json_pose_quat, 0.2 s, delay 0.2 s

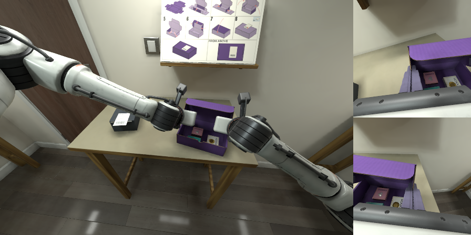R 542 -151 117, 78 -15 -60, -19 -98 0, 1. L 577 40 117, 79 -14 -60, -17 -98 0, 1. Base. Camera 154 13 458, 75 12 -65, 15 -99 0
{"right": {"position": [0.542, -0.151, 0.117], "rotation": [0.043, 0.891, -0.086, 0.444], "gripper": 0.001}, "left": {"position": [0.577, 0.040, 0.117], "rotation": [0.038, 0.890, -0.078, 0.448], "gripper": 0.001}, "base": [0.000, 0.000, 0.000]}

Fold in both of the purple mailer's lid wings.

{"right": {"position": [0.527, -0.148, 0.098], "rotation": [0.053, 0.802, -0.075, 0.590], "gripper": 0.000}, "left": {"position": [0.562, 0.044, 0.098], "rotation": [0.054, 0.800, -0.073, 0.593], "gripper": 0.000}}
